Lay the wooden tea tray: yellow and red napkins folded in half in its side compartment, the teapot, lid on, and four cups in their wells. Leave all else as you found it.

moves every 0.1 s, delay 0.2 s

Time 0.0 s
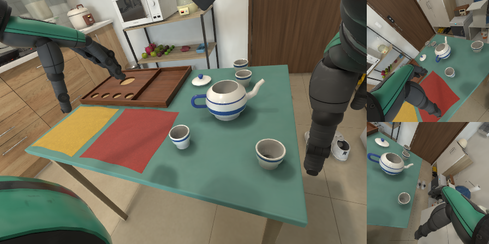C540 R529542288500600499560500580096t515488623i521606624m504606625r487607622l472604602e588497223 L446528322499600499440499420096t515512623i521394624m504394625r487393622l472396602e377538274 E539524

hold
R500495499 L499496499e502503507
R499486498501500499500e500497501 L498487498501500499500e506504516
R499477498e499493501 L498478498e509499521
R499475499e498488499 L499474498e509490520
R500477500e497486497 L500476499e510486517
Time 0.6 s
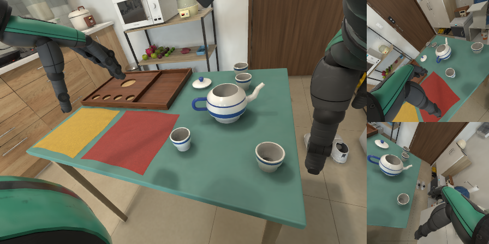C539 R530541289501600500560499580096t515488623i521606624m504606625r487607622l472604602e588499223 L447528323500600500439500421096t515512623i521394624m504394625r487393622l472396602e380542279 E539524

R501483501e498488498 L502482501e508489512
R501491502499500501500e499491498 L503490503e508494507
R501500501e500498499 L502499502499500501500e507501506
Re501502500
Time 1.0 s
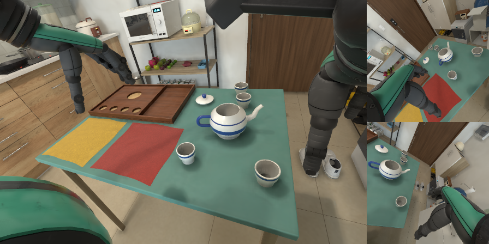C537 R535545294501600500561499580096t515488623i521606624m504606625r487607622l472604602e591507227 L451531328500600500439500421096t515512623i521394624m504394625r487393622l472396602e388551292 E539524

hold
hold
hold
B500501500
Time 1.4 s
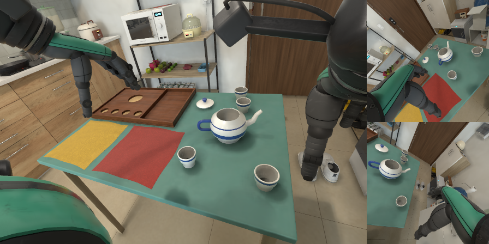C536 R535547295500600499561501579096t515488623i521606624m504606625r487607622l472604602e591508227 L452534329499600499438499421096t515512623i521394624m504394625r487393622l472396602e390553294 E539524

B499505499
B499511499
B499517498
B498523497
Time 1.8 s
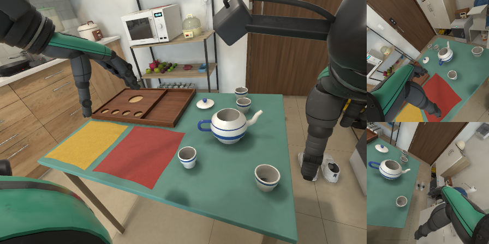C536 R535547295500600500561500579096t515488623i521606624m504606625r487607622l472604602e591508228 L452534330499600499438499421096t515512623i521394624m504394625r487393622l472396602e390553295 E539524

B497529496
B497534496
B497539495
B497544494
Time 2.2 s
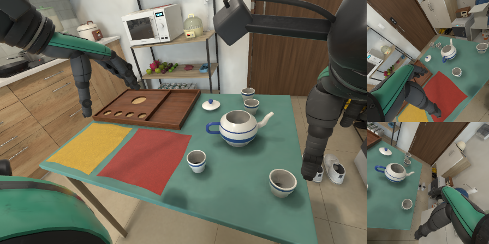C536 R535547295500600500561500579096t515488623i521606624m504606625r487607622l472604602e593508227 L452534330499600499438499421096t515512623i521394624m504394625r487393622l472396602e391553294 E539524

B497549494
B496552494
B496555493
B496557492
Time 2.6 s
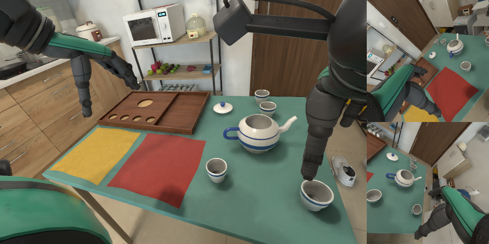C536 R535547295500600500561500579096t515488623i521606624m504606625r487607622l472604602e593508226 L452534329499600499438499421096t515512623i521394624m504394625r487393622l472396602e392553293 E539524

B496560492
R500500501 B495561493
B495561493
B495560492
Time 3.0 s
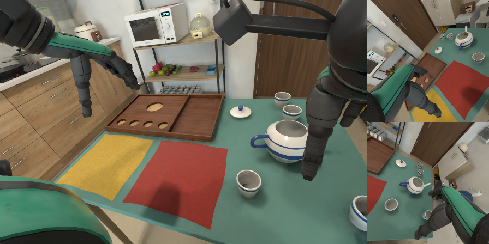C536 R535547295500600500561500579096t515488623i521606624m504606625r487607622l472604602e594508226 L452534329499600499438499421096t515512623i521394624m504394625r487393622l472396602e392553293 E539524

B496560492
B496559493
B496557493
B496554493
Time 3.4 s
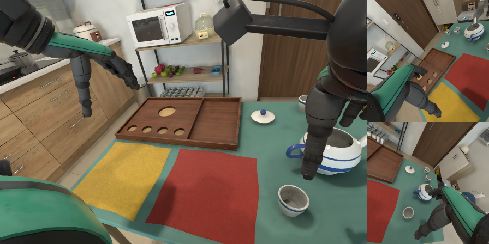C536 R535547295500600500561500579096t515488623i521606624m504606625r487607622l472604602e594508226 L452534330499600499438499421096t515512623i521394624m504394625r487393622l472396602e392553293 E539524

B496550493
B496546494
B496542495
B497537496
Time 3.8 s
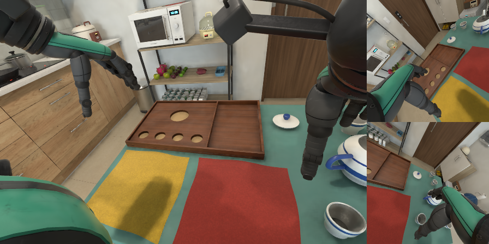C536 R535547295500600500561500580096t515488623i521606624m504606625r487607622l472604602e592508227 L452534329499600499438499421096t515512623i521394624m504394625r487393622l472396602e390553294 E539524

B498532496
B498526496
B498520497
B499514498
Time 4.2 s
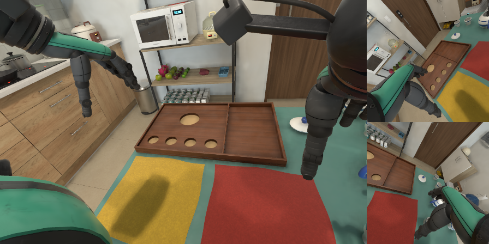C536 R535547295500600500561500580096t515488623i521606624m504606625r487607622l472604602e592508227 L452534329500600499438499421096t515512623i521394624m504394625r487393622l472396602e391553294 E539524

B500509499
hold
hold
hold
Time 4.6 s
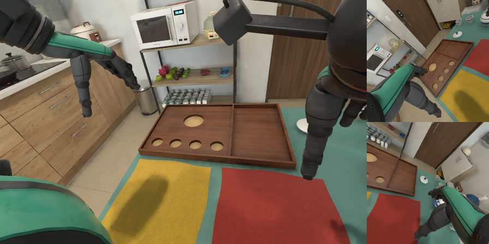C536 R535547295500600500561500580096t515488623i521606624m504606625r487607622l472604602e592508227 L452534329499600499438499421096t515512623i521394624m504394625r487393622l472396602e390553294 E539524

hold
hold
hold
hold
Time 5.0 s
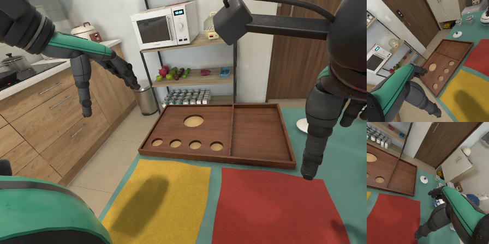C536 R535547295500600500561500579096t515488623i521606624m504606625r487607622l472604602e591508228 L452534329499600499438499421096t515512623i521394624m504394625r487393622l472396602e390553295 E539524

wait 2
Li498500500m500512501r500507501l500501501
Li496500500m500543488r500533498l502518507
Li495500500m501558464r502561474l505549500
Lm502544455r502555453l507562474
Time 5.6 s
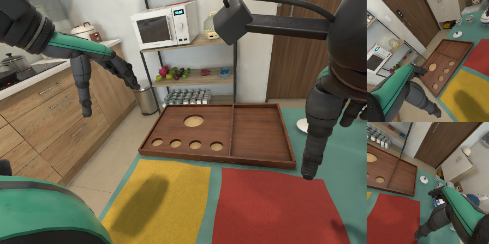C536 R535547295500600500561500579096t515488623i521606624m504606625r487607622l472604602e591508227 L452534329499600499438499421096t515512623i521394624m504396626r487395622l472396602e390553295 E539524

Li498500500m502520466r504530452l505543454
Lm501505485r502507473
Lm500502493r500501492l501500480
Lm500500495r500500494
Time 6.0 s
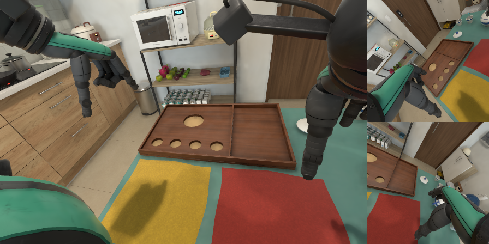C536 R535547295500600500561500579096t515488623i521606624m504606625r487607622l472604602e591508227 L452534329499600499438499421072t515512623i516396624m506455582r490459579l478461581e390553295 E539524

Rm500499500 Ll501500496
Ri498500500m500488501r500494501l500499500 Lr500500498l500500498
Ri496500500m500457488r500467498l502482507 Lr500500499
Ri495500500m502442464r502438474l505451500
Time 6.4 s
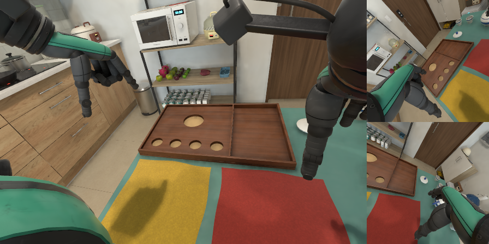C536 R535547295500600500561500579096t515488623i521606624m504606625r487607622l472604602e591508227 L452534329499600499438499421072t515512623i515394624m506456575r490460567l479461560e390553295 E539524

Rm502456455r502445453l507438474
Ri498500500m502480466r503470452l505457455
Rm501495485l503484459
Rm500498493l500499480
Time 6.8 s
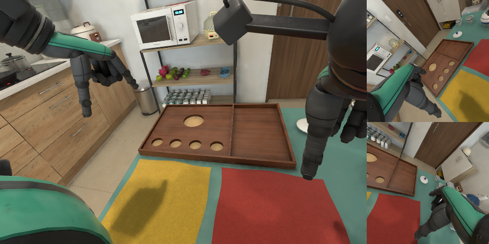C536 R535547295500600500561500579073t515488623i516605624m505548593r489546597l476554602e591508227 L452534329499600499438499421072t515512623i515394624m506456574r490460566l479461559e390553295 E539524

Rm500500495
R496503497498501502500t500505501i500495501r500500496l500501498 L502499500t500495501i500504501
R489510492493502506500t500510501i500490501 L505496502500501501500t500490502i500510502
R478519486487505512500t500512501i500489501 L509493504499503502500t500488501i500511501
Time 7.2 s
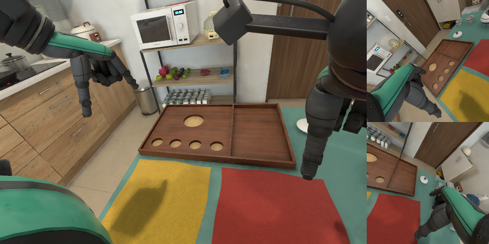C536 R535547295500600500561500579072t515488623i516605624m506543576r490540570l478538561e591508227 L452534329499600499438499421072t515512623i515394624m506456574r490460566l479461559e390553295 E539524

R467527479480508517500t500513500i500488500e492503513 L513491506498504503500t500487500i500513500
R458531474475511522500t500512500i500488500e490508516 L515489507498504504500t500490500i500511500
R452528471473514524500t500505500i500494500l501500499 L515487506499504505500t500491500i500505500
R448523471472517525500t501518499i501481499m500500498r500501498l501500498 L513488505499503506500i500505500
